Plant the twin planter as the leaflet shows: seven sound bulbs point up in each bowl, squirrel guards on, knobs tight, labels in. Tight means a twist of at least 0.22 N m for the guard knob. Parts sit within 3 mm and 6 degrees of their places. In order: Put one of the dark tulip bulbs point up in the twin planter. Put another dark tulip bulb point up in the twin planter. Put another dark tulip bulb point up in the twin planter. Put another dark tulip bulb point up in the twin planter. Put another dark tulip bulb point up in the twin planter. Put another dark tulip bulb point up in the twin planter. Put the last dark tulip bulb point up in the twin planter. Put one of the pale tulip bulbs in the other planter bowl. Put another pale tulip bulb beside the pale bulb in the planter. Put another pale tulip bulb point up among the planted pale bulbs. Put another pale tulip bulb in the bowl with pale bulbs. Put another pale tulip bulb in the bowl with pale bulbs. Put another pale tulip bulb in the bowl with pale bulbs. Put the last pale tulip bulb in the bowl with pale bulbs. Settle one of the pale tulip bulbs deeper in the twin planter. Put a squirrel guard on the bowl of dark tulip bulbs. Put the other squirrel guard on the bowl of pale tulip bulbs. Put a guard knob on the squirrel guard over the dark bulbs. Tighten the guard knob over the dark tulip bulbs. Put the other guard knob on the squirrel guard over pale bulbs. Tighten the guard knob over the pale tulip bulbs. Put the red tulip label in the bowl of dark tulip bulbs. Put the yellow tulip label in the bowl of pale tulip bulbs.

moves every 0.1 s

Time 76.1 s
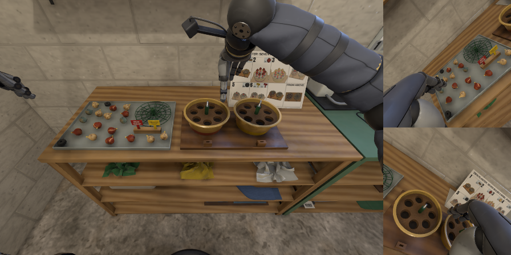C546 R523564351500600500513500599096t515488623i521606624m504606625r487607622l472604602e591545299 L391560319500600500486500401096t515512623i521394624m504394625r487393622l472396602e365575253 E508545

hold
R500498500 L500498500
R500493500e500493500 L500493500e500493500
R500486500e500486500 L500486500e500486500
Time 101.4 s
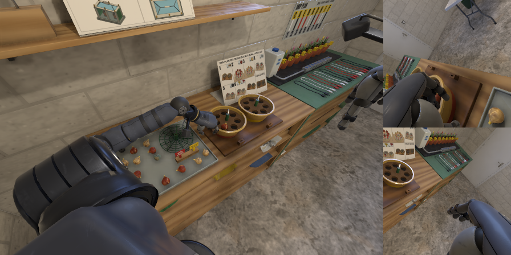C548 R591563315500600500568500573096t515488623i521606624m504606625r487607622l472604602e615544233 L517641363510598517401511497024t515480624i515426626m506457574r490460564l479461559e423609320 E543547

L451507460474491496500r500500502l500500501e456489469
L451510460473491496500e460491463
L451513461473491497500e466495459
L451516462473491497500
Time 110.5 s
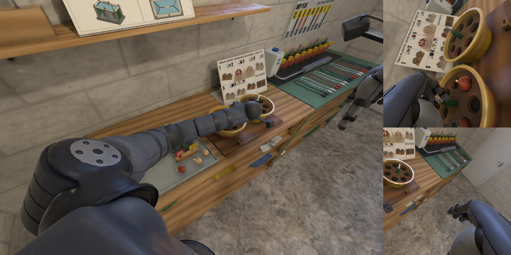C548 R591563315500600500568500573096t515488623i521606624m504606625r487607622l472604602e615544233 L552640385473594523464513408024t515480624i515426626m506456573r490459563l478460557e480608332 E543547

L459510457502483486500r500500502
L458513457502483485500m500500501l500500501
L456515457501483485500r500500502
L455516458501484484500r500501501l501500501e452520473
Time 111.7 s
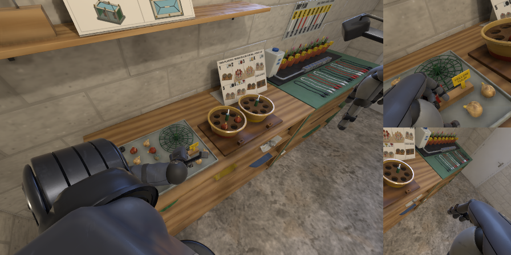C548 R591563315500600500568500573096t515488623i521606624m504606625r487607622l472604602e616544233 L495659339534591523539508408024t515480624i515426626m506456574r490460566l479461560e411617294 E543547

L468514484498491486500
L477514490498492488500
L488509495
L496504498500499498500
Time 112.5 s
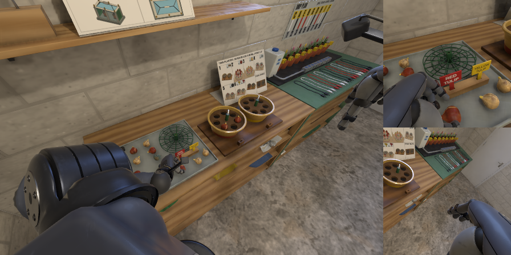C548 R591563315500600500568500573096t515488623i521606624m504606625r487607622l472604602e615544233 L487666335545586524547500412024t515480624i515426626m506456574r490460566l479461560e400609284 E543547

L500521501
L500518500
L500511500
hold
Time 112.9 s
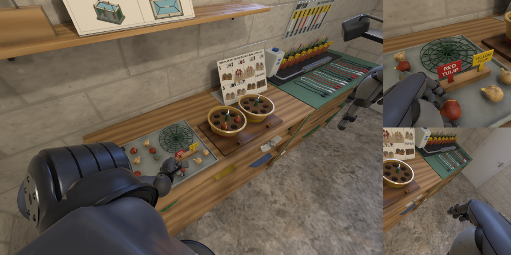C548 R591563315500600500568500573096t515488623i521606624m504606625r487607622l472604602e615544233 L487672335546586524546500411024t515480624i515426626m506456574r490460566l479461560e401610283 E543547

hold
hold
Lt500495500i500506500
L501500499
Li500506500
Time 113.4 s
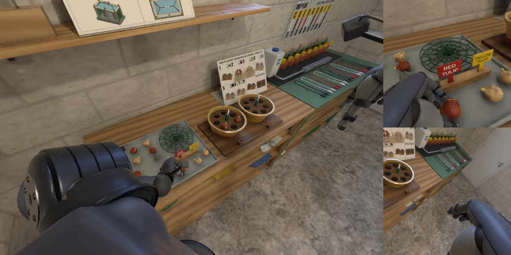C548 R591563315500600500568500573096t515488623i521606624m504606625r487607622l472604602e615544233 L487672335546586524546500411019t515477624i515429626m506456574r490460566l479461560e401610283 E543547

Lt500499500
Lt500495499i501508498m500500499r500499499l500500499
Lt501490498i502511497m500500497r500500497l501500497
hold
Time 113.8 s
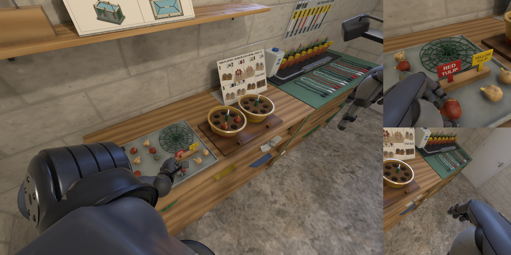C548 R591563315500600500568500573096t515488623i521606624m504606625r487607622l472604602e615544233 L487672335546586524546500411018t515477624i515432625m506456572r490460564l479461558e401611283 E543547

Lt501488498i501511498m500500497r500500497l501499497
Lm500500497r500500497l501500497
Lt501487497m500500497l500500498
Lm500500497r500500497l500500498
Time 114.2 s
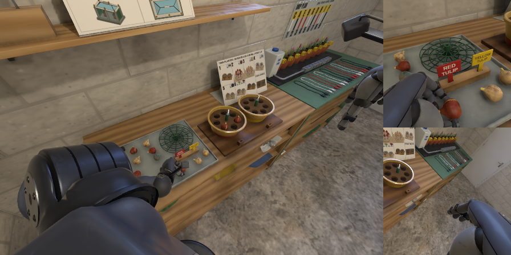C548 R591563315500600500568500573096t515488623i521606624m504606625r487607622l472604602e615544233 L487672335546586524546500411018t515476624i515431626m506456568r491460561l479461555e401611283 E543547

L500493500i502512497m500500497l500500498
L500482500501501501500m500500497r499500497l500499498
L507476500503503504500m500500497r499499498l500499498e501499510
L520479501505506508500
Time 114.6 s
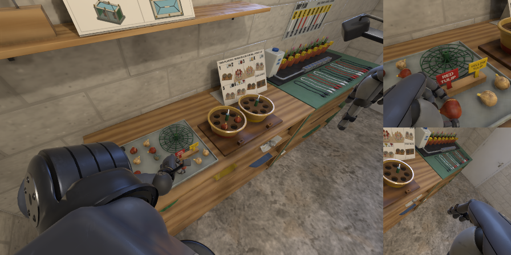C548 R591563315500600500568500573096t515488623i521606624m504606625r487607622l472604602e616544233 L489665335543587525543505410018t515476624i515431626m506456564r490460558l479460552e401609285 E543547

L536485504507509513500m500499498r500499499l500499499
L551490507509511517500
L560490513510513519500
L563488519510515520500r500499499l500499499e564529528
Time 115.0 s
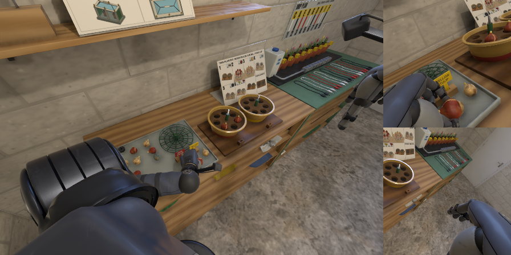C548 R591563315500600500568500573096t515488623i521606624m504606625r487607622l472604602e615544233 L511660340525592531523525406018t515476624i515431626m506455563r490459557l478459551e420624291 E543547

L561485524509516521500e562517534
L557482529508517521500e559507536
L553479534506517521500r500498499e554499538
L549476538505517521500e550491539
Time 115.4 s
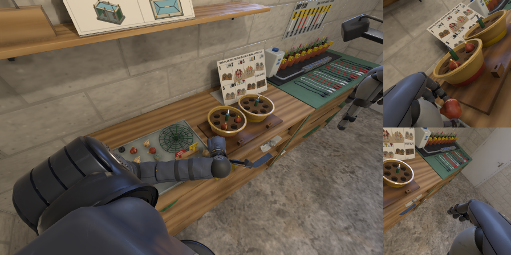C548 R591563315500600500568500573096t515488623i521606624m504606625r487607622l472604602e615544233 L534652353503593538490538408018t515476624i515431626m506455563r490457556l478458551e446629307 E543547

L545475541505518521500e544484538
L541475544505519520500e538479536
L536476547504519520500e532475535
L531477549503519520500e528471533
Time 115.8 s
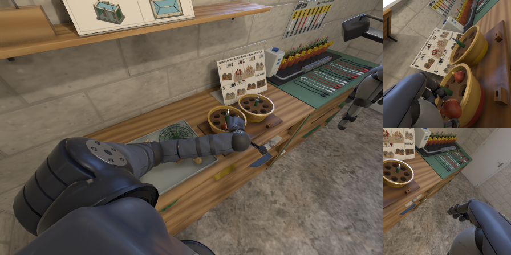C548 R591563315500600500568500573096t515488623i521606624m504606625r487607622l472604602e615544233 L550642373485588545454535418018t515476624i515432626m506455563r490457555l478458551e464620322 E543547

L526480551503519520500e523469530
L522484553504520519500
L517490554504520518500
L511498553503521518500
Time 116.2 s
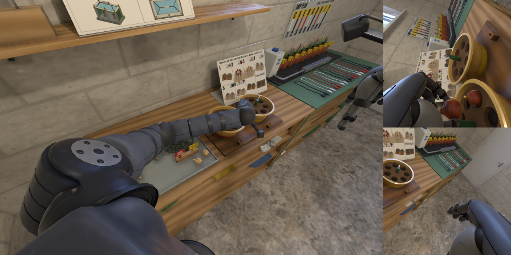C548 R591563315500600500568500573096t515488623i521606624m504606625r487607622l472604602e615544233 L559636395475579556425520437018t515476624i515432626m506455563r490457555l478458551e474607334 E543547

L506508549503520517500
L502519541503518514500
L500527529502514510500
L498530517501510507500
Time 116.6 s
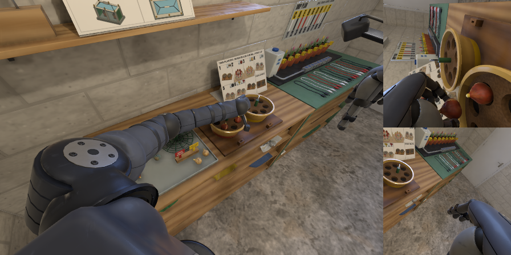C548 R591563315500600500568500573096t515488623i521606624m504606625r487607622l472604602e615544233 L560643411473571565410505457018t515476624i515432626m506455563r490457555l478458551e479600338 E543547

L498524507501506504500
L499513501
hold
L499500500500501499500
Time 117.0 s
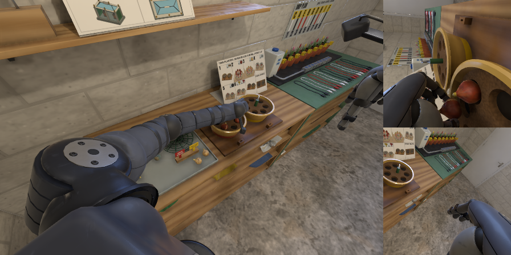C548 R591563315500600500568500573096t515488623i521606624m504606625r487607622l472604602e615544233 L560648412474570566408503461018t515476624i515432626m506455563r490457555l478458551e480601337 E543547

hold
hold
L500505500
L500510500
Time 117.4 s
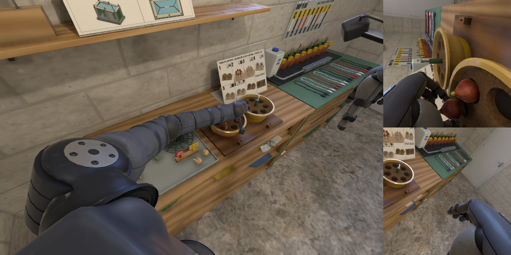C548 R591563315500600500568500573096t515488623i521606624m504606625r487607622l472604602e615544233 L560649413475570566408503461018t515476624i515432626m506455563r490457555l478458551e479601337 E543547

L500512500
L500510500
L500506500
hold
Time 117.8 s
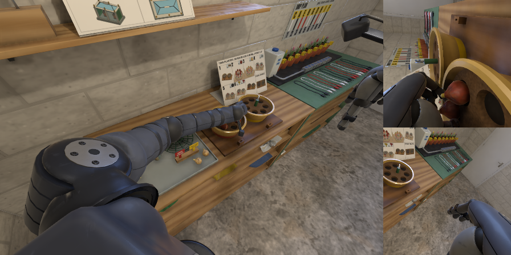C548 R591563315500600500568500573096t515488623i521606624m504606625r487607622l472604602e615544233 L560653413474570566408503461018t515476624i515431626m506455563r490457555l478458551e481602336 E543547

hold
L500500500499500500500t501491498i501509498
Lt500497499i500503499
Lt500501500i500499500
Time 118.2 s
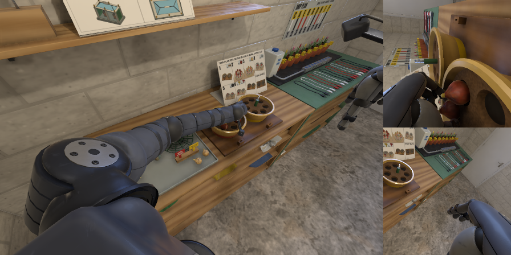C548 R591563315500600500568500573096t515488623i521606624m504606625r487607622l472604602e615544233 L560653413474571566408503461019t515477624i515431626m506455563r490457555l478458551e481602336 E543547

Lt500502500i500498500
Lt500503500i500497500
Lt500503500i500497500
Lt500502500i500497500m500500501
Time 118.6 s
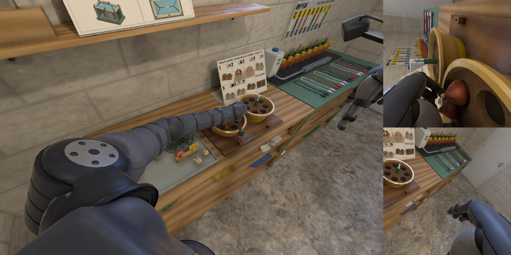C548 R591563315500600500568500573096t515488623i521606624m504606625r487607622l472604602e615544233 L560653413474571566408503461024t515480624i515427626m506455563r490457555l478458551e481602336 E543547

hold
L500498499
L500488500
L499477501500499500500
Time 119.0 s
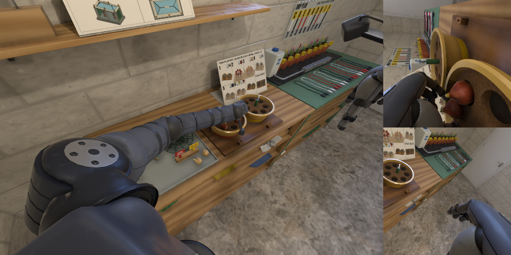C548 R591563315500600500568500573096t515488623i521606624m504606625r487607622l472604602e615544233 L560650413474571566408503461025t515480624i515426626m506455564r490457555l478458551e480602336 E543547

L496467503496497500500r500501501l500500501
L491465505492495499500m500501505r500502504l500502504e494481513
L483470509487491498500m500500506l500501503
L474480512483488497500m500500506r500502506l500501504
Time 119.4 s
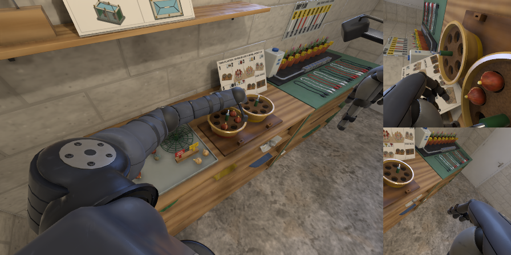C548 R591563315500600500568500573096t515488623i521606624m504606625r487607622l472604602e615544233 L555637415470580552412499452025t515481624i515426626m506456569r490459559l478459554e478595341 E543547

L464489512480487495500m500500505r500501504
L454497510478487493500t500499500i500501500m500501504r500500504
L444503507478489491500m500500502r500500503l501500502
L438507504479491489500m500500502
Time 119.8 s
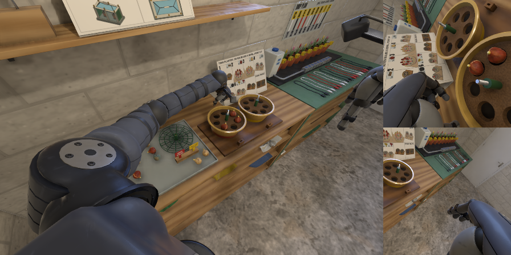C548 R591563315500600500568500573096t515488623i521606624m504606625r487607622l472604602e615544233 L534637418474595519421491439024t515480624i515426626m506456573r490460564l478460557e468592344 E543547

L436510499481493488500r500500502
L437511494483495488500l500500502
L438512489485498489500
L438513486486500489500l500501501
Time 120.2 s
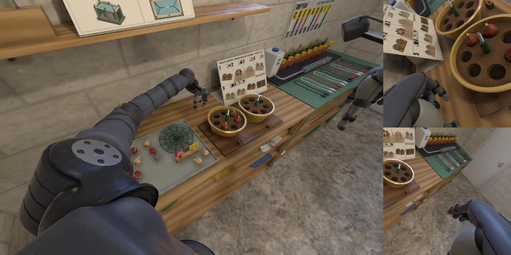C548 R591563315500600500568500573096t515488623i521606624m504606625r487607622l472604602e615544233 L508642413490599495423489437024t515480624i515426626m506457574r490459566l478460559e446593342 E543547

L439513482487501489500
L441513479489502490500
L442513475490503490500l501500501
L443513472491504491500e454488479
